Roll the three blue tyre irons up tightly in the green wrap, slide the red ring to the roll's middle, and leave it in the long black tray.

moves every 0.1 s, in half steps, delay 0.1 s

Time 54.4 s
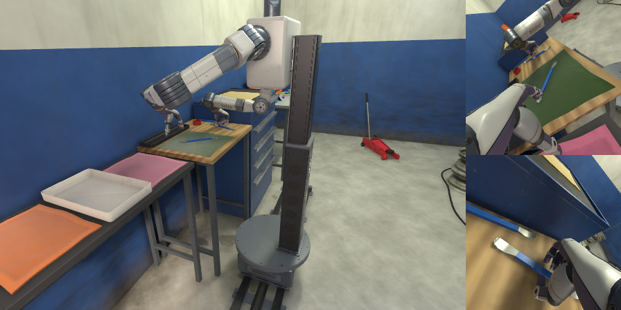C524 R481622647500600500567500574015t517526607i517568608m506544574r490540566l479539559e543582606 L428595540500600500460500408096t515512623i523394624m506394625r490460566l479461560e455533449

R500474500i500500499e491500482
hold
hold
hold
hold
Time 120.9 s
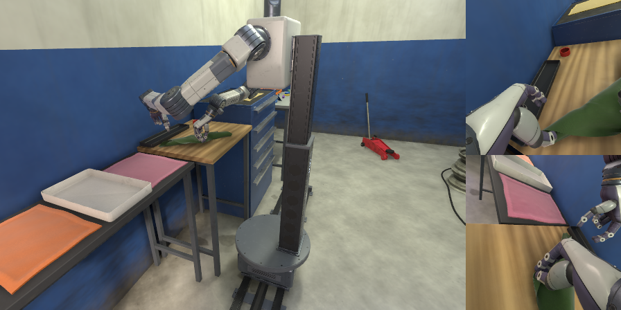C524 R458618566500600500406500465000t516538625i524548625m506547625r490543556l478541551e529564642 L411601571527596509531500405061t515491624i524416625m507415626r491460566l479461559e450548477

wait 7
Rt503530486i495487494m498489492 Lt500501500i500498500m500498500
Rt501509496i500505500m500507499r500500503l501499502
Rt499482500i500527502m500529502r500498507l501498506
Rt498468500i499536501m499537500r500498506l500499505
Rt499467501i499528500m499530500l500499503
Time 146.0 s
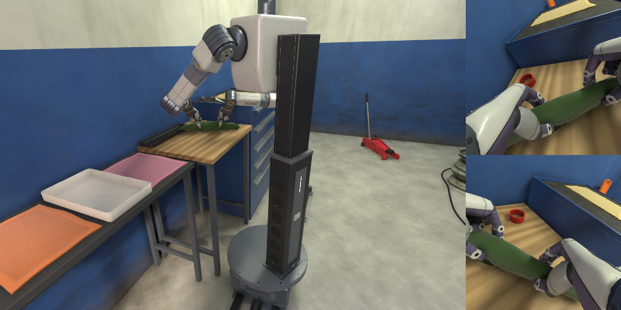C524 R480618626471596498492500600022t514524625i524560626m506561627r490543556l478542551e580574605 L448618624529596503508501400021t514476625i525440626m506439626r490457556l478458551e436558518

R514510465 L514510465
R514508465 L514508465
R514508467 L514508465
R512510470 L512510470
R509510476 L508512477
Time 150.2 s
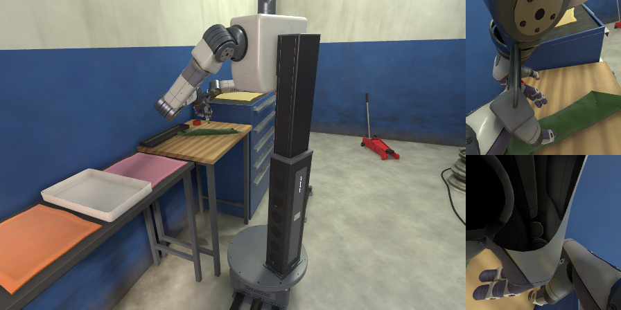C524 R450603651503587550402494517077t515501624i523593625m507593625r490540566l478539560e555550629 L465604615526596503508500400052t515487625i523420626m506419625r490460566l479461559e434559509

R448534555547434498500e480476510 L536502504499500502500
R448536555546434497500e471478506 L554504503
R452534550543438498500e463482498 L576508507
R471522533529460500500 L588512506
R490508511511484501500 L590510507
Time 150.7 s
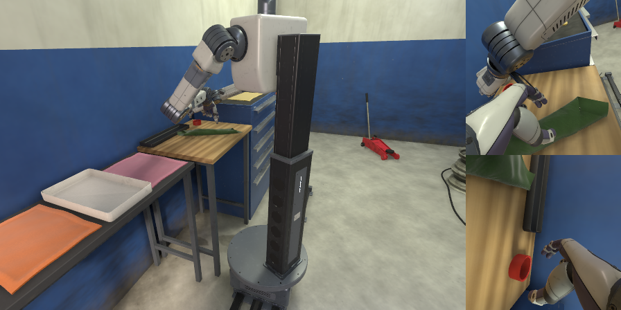C524 R437610666473563573406500465077t515501624i523593625m507593625r490540566l478539560e547545630 L480606617526597502508500400052t515487625i523420626m506419625r490460566l479461559e441564513

L588510506
L588510506
L587512508
L581512507
L551506504
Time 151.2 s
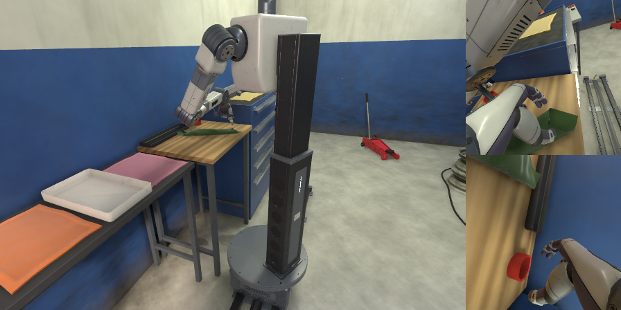C524 R437610666472563573407500463077t515501624i523593625m507593625r490540566l478539560e547545630 L503609619526597502508500400052t515487625i523420626m506419625r490460566l479461559e454570519

L520502500
hold
hold
hold
hold
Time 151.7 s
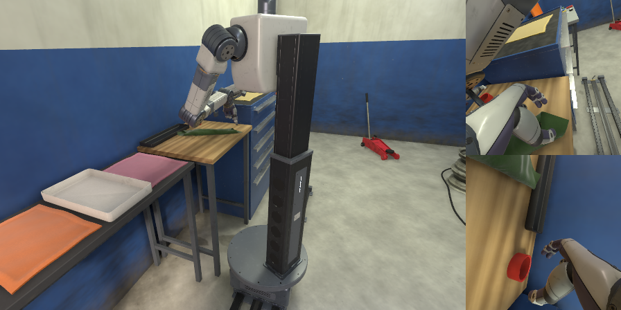C524 R437610665472563572407500463077t515501624i523593625m507593625r490540566l478539560e547545630 L505609619526597502508500400052t515487625i523420626m506419625r490460566l479461559e456570520

R502520501
R502538501
R500542500
R498534499
R500534500
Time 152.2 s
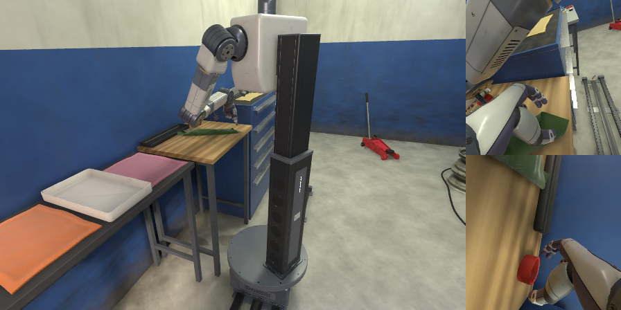C524 R437618666472563572407500463077t515501624i523593625m507593625r490540566l478539560e545549625 L505609619526597502508500400052t515487625i523420626m506419625r490460566l479461559e456570520

R500530500
R502520501
hold
hold
hold
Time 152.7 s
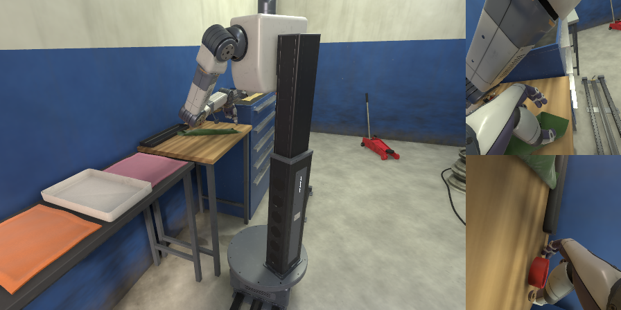C524 R437622666471563572407500463077t515501624i523593625m507593625r490540566l478539560e543552622 L505609619526597502508500400052t515487625i523420626m506419625r490460566l479461559e456570520

R500500500t500512500i500487500m500488500
hold
Rt500511500i500489500m500488500
Rt501507500i500497500m500497500r500500499l501500499
Rt501519498i499492500m499493499r500500497l501500497
Rt502531494i499486498m499488497
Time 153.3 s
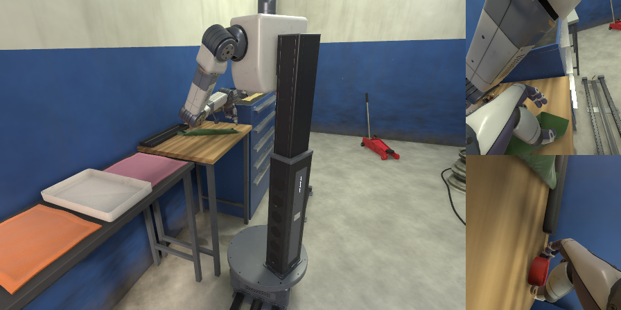C524 R437622666472563572407500463055t515512625i524581625m507582625r490540566l479539559e543552622 L505609619526597502508500400052t515487625i523420626m506419625r490460566l479461559e456570520

Rt502532493i499484498m499486497r500500497l501500497
Ri499482497m500483496r500500497l500500498
Rt503527494i499483497m500485496l500500498
Rt502524495i499486498m500487497r500500497l500500498
Rt502520497i499489499m500490498l501501498
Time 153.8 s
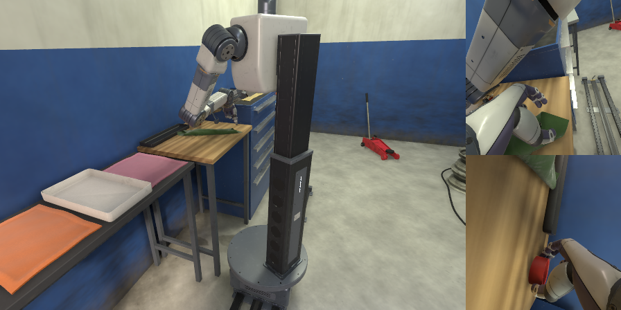C524 R437622666471563572407500463052t515513624i524580625m506581625r490540561l479539555e543552622 L505609619526597502508500400052t515487625i523420626m506419625r490460566l479461559e456570520

Rt501518497i499490499m500492498r500501497l501501498
Rt501516498i499491499m500493499l500501498
Rt501514498i499492499r500501498
Rm500493499r500501498l500501498
hold
R500488500t501516498i499491499r500501499l500501499
R500468500t501518498i499490499m500492498r500502499
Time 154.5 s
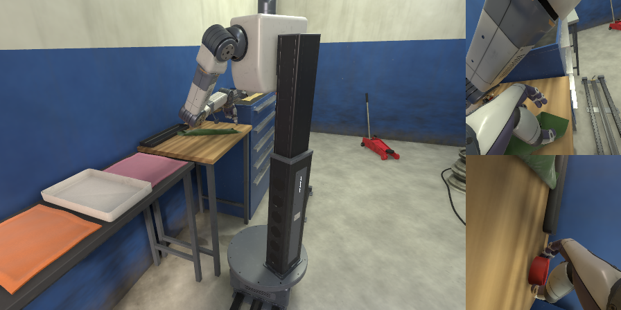C524 R437622666472563572407500463053t515513624i524580625m506581625r490541556l479542551e543552623 L505609619526597502508500400052t515487625i523420626m506419625r490460566l479461559e456570520

R499452502m500491498
R498446499
R501448498
R504450497
R515456496493508501500
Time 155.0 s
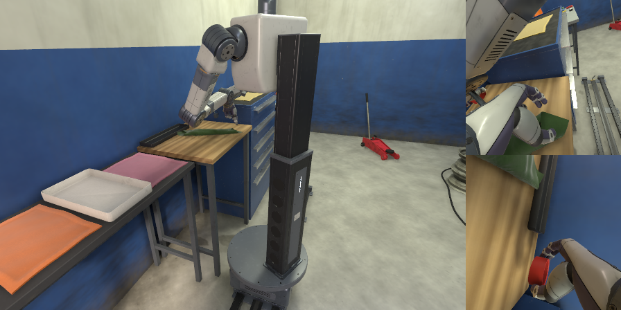C524 R437610665472563573407500463053t515513624i523580625m507581625r490543556l478542551e548544631 L505609619526597502508500400052t515487625i523420626m506419625r490460566l479461559e456570520

R533464491483522503500
R553474485471536506500
R567482479463544507500e558514508
R577486477461550508500e562514505
R579488478462552506500
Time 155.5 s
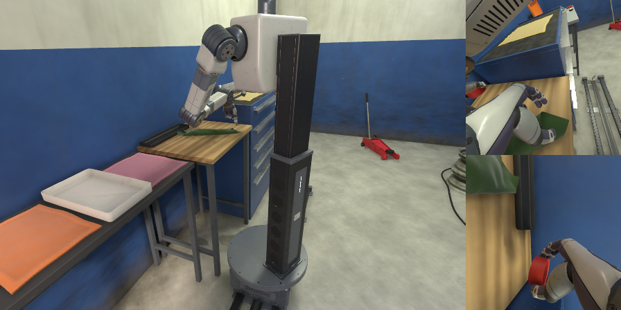C524 R450603661487577562401491490053t515513624i523580625m507581625r490543556l478542551e562545634 L505609619526597502508500400052t515487625i523420626m506419625r490460566l479461559e456570520

R581488478462552506500
R581488478459552507500
R580490480459552507500
R580492480459552507500
R583492479460552505500
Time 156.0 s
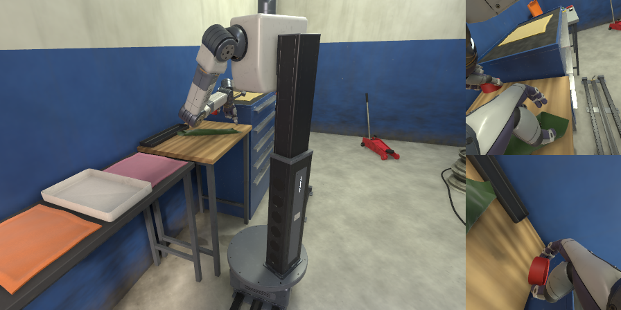C524 R474600654504596529411491545053t515513624i523580625m507581625r490543556l478542551e577549633 L505609619526597502508500400052t515487625i523420626m506419625r490460566l479461559e456570520

R583492479460552505500e556500498
R565492484469542505500
R532496493
R507500499496506500500
hold
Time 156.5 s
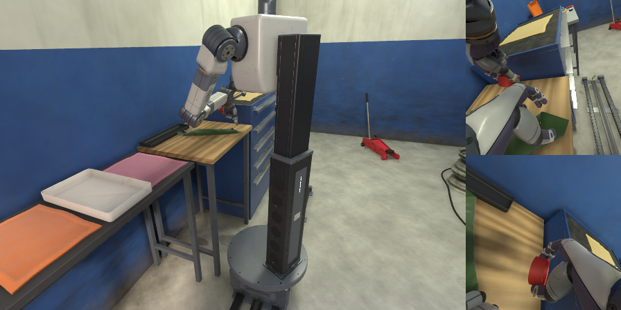C524 R487598650506600507427499568053t515513624i523580625m507581625r490543556l478542551e586549632 L505609619526597502508500400052t515487625i523420626m506419625r490460566l479461559e456571520

hold
R526510483495510511500 L498506499t500512500i500488500m500488500
R551518467490522522500 L499510497t500515500i500485500m500485500
R568524459487528527500 L500512496m500488500
R566522458486528529500 L499510497
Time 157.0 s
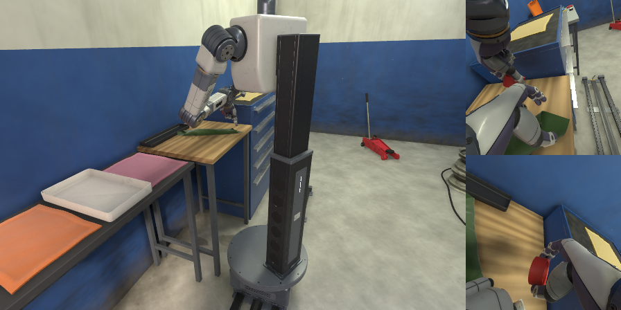C524 R495602644494600501437496577053t515513624i523580625m507581625r490543556l478542551e598551628 L505611618526597502508500400079t515500625i524406626m506406625r490460566l479461559e456571519

R566524458486526529500 L495510497
R564526457485526528500 L494510499
R566528449483526527500i499483498m500486498r499500500e581486459 L488512501
R567528443485524528500t498518496e578484457 L489510506m498490498
R564528439485524528500t499522495i500476498m500482497 L492514507m498485498
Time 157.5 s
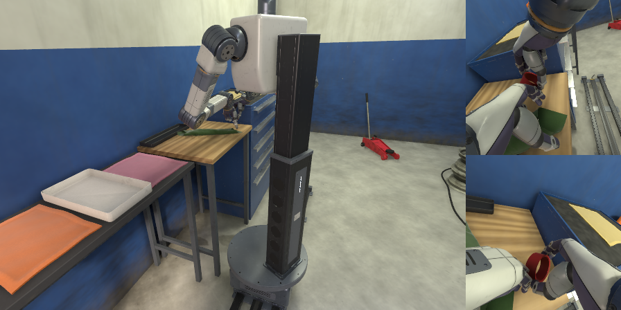C524 R511607634468594494460492591032t516529622i522575625m506575624r490543556l478542551e619549617 L504614617525597503508501400078t515502625i523408626m507409626r490460566l479461559e456572517

R563528450485526528500t499486502i501503501m500503501r500497510l501497509 L498520504m499493499e497498505
R562526458487524527500 L498530499m500500501
R541518473491516518500 L498520499m501502501
L501508498
Lm500501500
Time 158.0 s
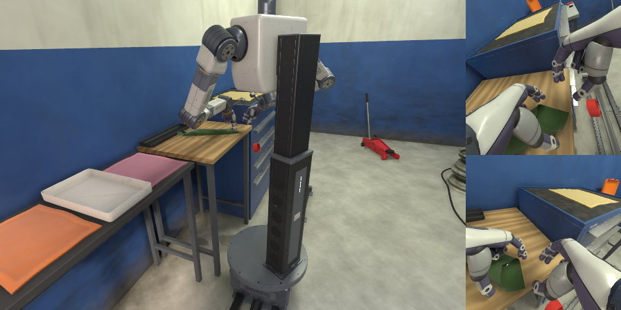C524 R522612625450586493477495597047t515516624i523578626m506578625r490540566l479539560e632547607 L504618617526597502508500400082t515502625i523405626m507404626r490460566l479461559e456572517

R499500502500500500500 Lm500501500
R500500500
hold
hold
hold
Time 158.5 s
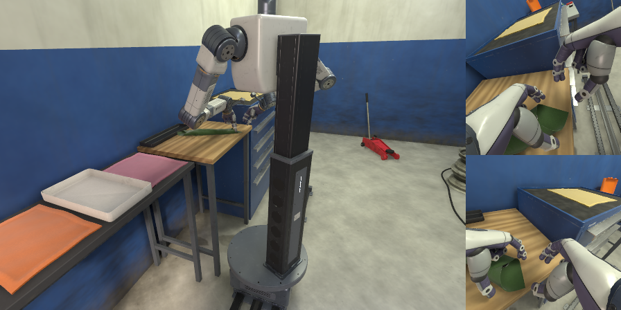C524 R522612625450586493477495597048t515515624i523578626m506578625r490540566l479539560e632547607 L504618617526597502508500400082t515502625i523405626m507404626r490460566l479461559e456572518

hold
hold
hold
hold
hold
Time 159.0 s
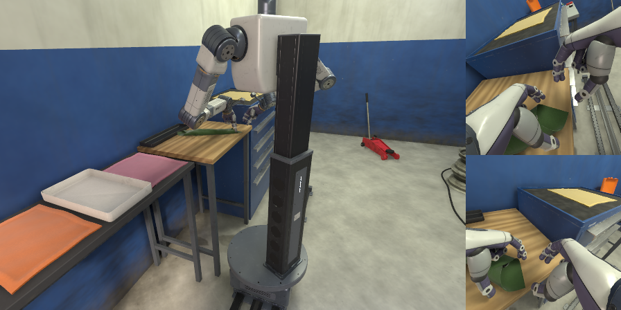C524 R522612625450586493477495597048t515515624i523578626m506578625r490540566l479539560e632547607 L504618617526597502508500400082t515502625i523405626m507404626r490460566l479461559e456572518

hold
hold
hold
hold
hold
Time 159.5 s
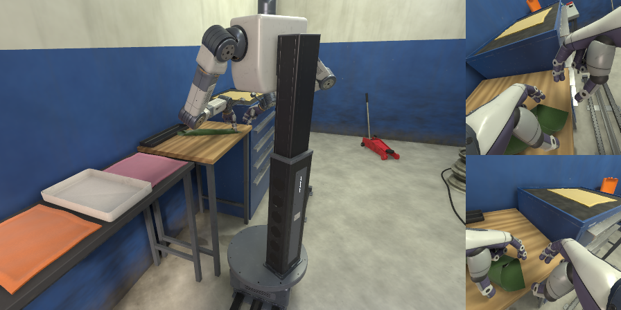C524 R522612625450586493477495597048t515515624i523578626m506578625r490540566l479539560e632547607 L504618617526597502508500400082t515502625i523405626m507404626r490460566l479461559e456572518

hold
hold
hold
hold
hold
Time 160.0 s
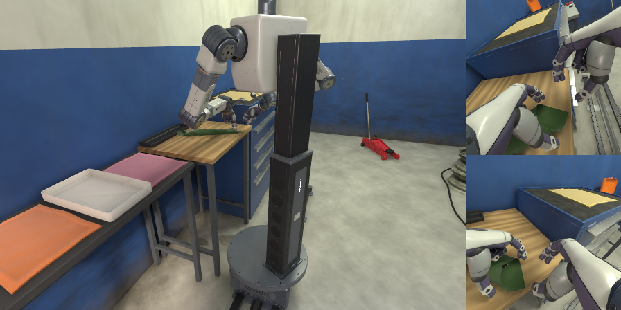C524 R522612625450586493477495597048t515515624i523578626m506578625r490540566l479539560e632547607 L504618617526597502508500400082t515502625i523405626m507404626r490460566l479461559e456572518

hold
hold
hold
R500478500t500498500i500502500m500502500 L500474500
R500458500t500487500i500514500m500514500 L500446500
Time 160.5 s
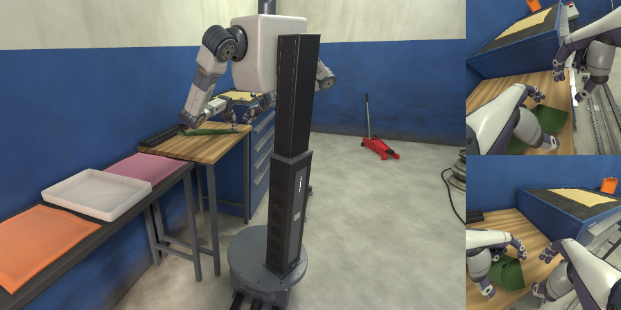C524 R522610625450586493477495597049t515515624i523578626m506579625r490540566l479539560e632546607 L504617617526597502508500400082t515502625i523405626m507404626r490460566l479461559e456571518

R500446500t500479500i500520500m500521500 L500432500
R500446500i500517500 L500434500
R500446500 L499434502
R500448500 L500434500
R500448500 L500434500
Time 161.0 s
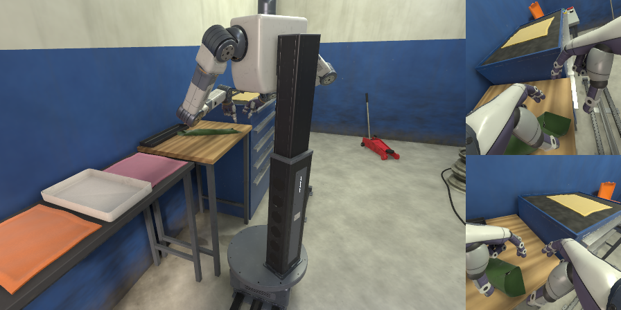C524 R522598625450586493477495597091t515494624i524599626m506599625r490540566l479539560e634539612 L504601617526597502508500400082t515502625i523405626m507404626r490460566l479461559e453568521

R500446500e501468522 L500434500e485480522
R498446499e500466524 L500434500
R498450499 L500438500
R500470500 L500462500
L500486500
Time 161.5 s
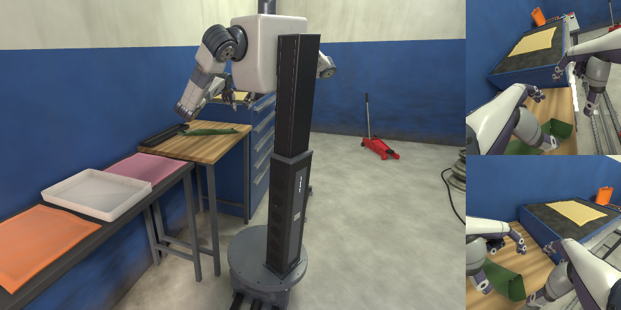C524 R522584625450586493477495597091t515494624i524599626m506599625r490540566l479539560e634532616 L504584617526597502509500400082t515502625i523405626m507404626r490460566l479461559e450564526

hold
hold
hold
B500500498
B500500494
R500500500 B500500488
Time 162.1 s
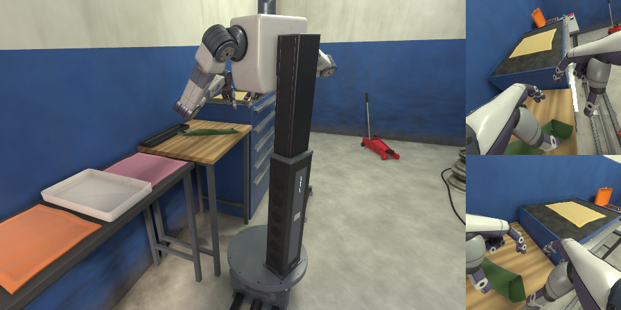C524 R524584625450586493478495597091t515494624i524599626m506599625r490540566l479539560e635531616 L505584618526597502507500400082t515502625i523405626m507404626r490460566l479461559e450564526

B500500484
B500500479
B500500475
B500501470
B500501465
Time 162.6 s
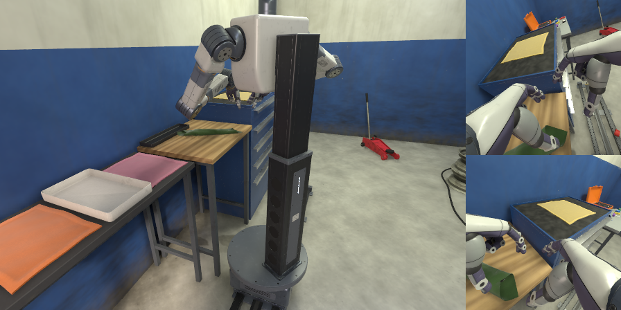C524 R532584627449586497486495599091t515494624i524599626m506599625r490540566l479539560e643531608 L513584621526597500499500400082t515502625i523405626m507404626r490460566l479461559e451564534

B499500461
B499500457
B500501453
B500501449
B500500446
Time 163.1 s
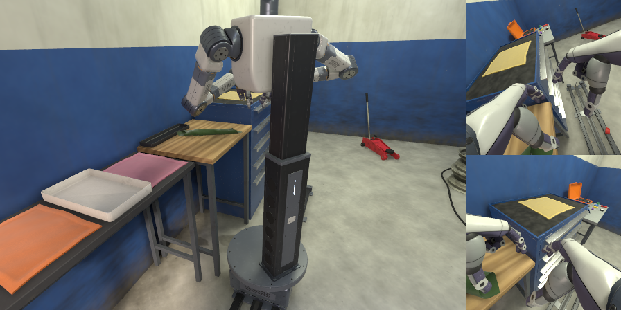C524 R551584627449586505502495600091t515494624i524599626m506599625r490540566l479539560e657531590 L531584624525597496483500401082t515502625i523405626m507404626r490460566l479461559e456564549

B500500442
B499501438
B499501434
B499501432
B499501428
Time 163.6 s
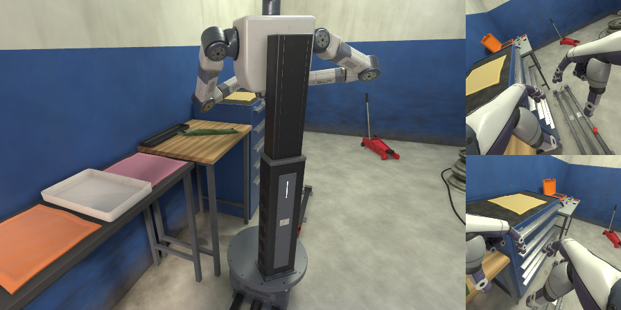C524 R580584621452586518528495596091t515494624i524599626m506599625r490540566l479539560e672531561 L560584623523597489458500409082t515502625i523405626m507404626r490460566l479461559e467564568

B499501426
B499501423
R500500500 B498501421
B498501418
B498501417
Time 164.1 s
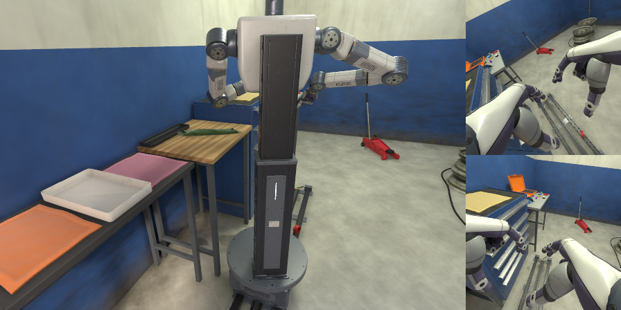C524 R607584607459586530552495585091t515494624i524599626m506599625r490540566l479539560e680531522 L588584615520597483436500423082t515502625i523405626m507404626r490460566l479461559e485564587

B498500415
B498500414
B498501413
B498501411
B498500411
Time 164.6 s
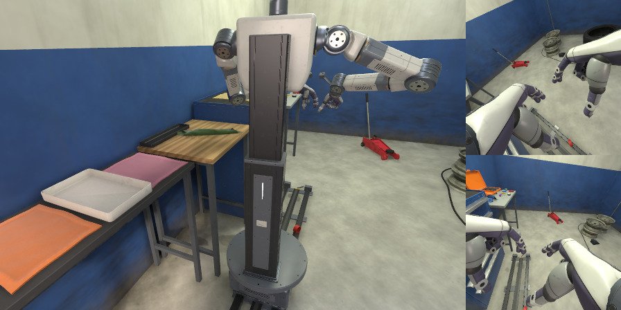C524 R633584581470586541576495565091t515494624i524599626m506600625r490540566l479539560e676531478 L618584595513597478415500447082t515502625i523405626m507404626r490460566l479461559e512564601

B498500411
B497500410
B497500410
B498499411
B498499412
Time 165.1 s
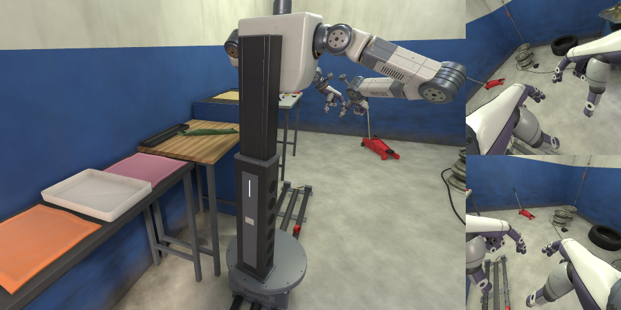C524 R652584543487586549594495533091t515494624i524599626m506600625r490540566l479539560e658531435 L642584561505597475402500481082t515502625i523405626m507404626r490460566l479461559e543564605

B498500413
B498500414
B498499416
B498499418
B499499420
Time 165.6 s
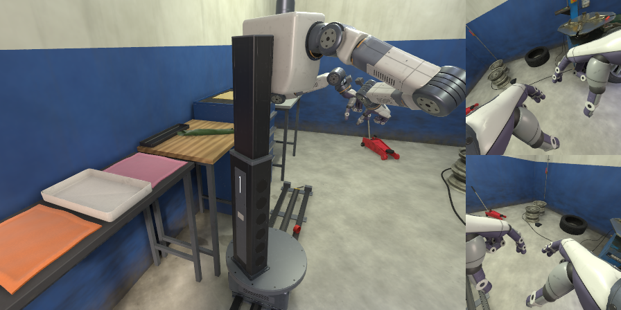C524 R657584507503586551600495503091t515494624i524599626m506600625r490540566l479539560e629531402 L653584527497597475401500512082t515502625i523405626m507404626r490460566l479461559e572564600

B499499421
B499499424
B499499428
B499499431
B499499432
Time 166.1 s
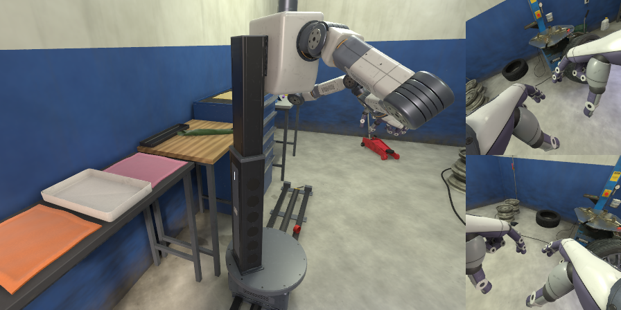C524 R653584478515586549597495478091t515494624i524599626m506600625r490540566l479539560e596531382 L654584499491597476407500536082t515502625i523405626m507404626r490460566l479461559e596564587

B499499436
B499499440
B500499443
B500499446
B499500450
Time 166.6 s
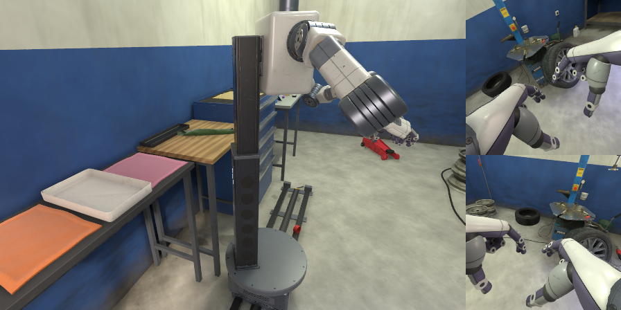C524 R644584454526586544590495457091t515494624i524599626m506600625r490540566l479539560e567531373 L649584474486597479417500556082t515502625i523405626m507404626r490460566l479461559e612564573

B499500455
B500499460
B500499464
B500500468
B500500472
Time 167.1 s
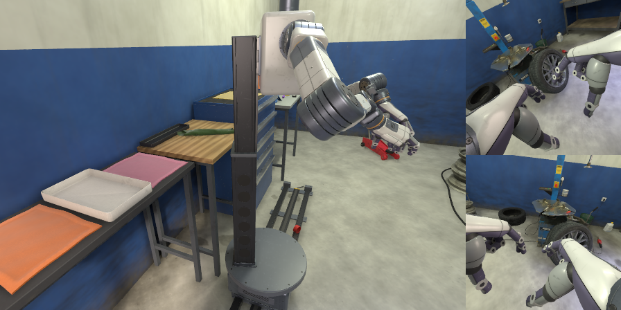C524 R635584440532586540583495444091t515494624i524599626m506600625r490540566l479539560e547531370 L643584458483597481426500567082t515502625i523405626m507404626r490460566l479461559e620564562

B500500477
B500500482
B500500487
B500500491
hold
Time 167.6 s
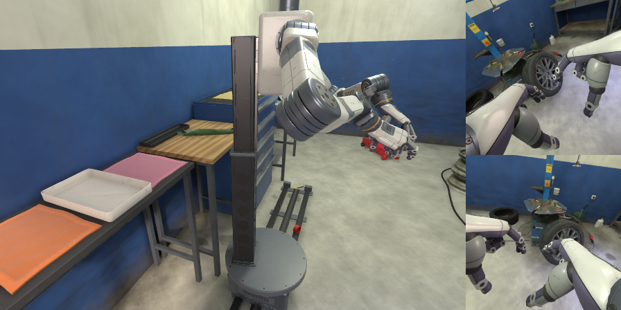C524 R630584434534586538579495439091t515494624i524599626m506600625r490540566l479539560e538531370 L640584452482597482431500572082t515502625i523405626m507404626r490460566l479461559e624564557

L500500500
hold
hold
hold
L504514544503490499500t500501500i500499500m500499500
L507528587504480500500
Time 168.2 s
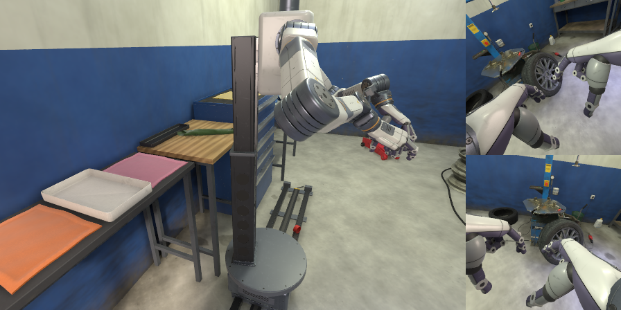C524 R630584434534586538579495439091t515494624i524599626m506600625r490540566l479539560e538532370 L640584452482597482430500572082t515502625i523405626m507404626r490460566l479461559e623565559

L509536613504474500500
L507534612504474500500
L508536610506474501500
L508536605506474501500e462498590
L509534604507474499500e460492590
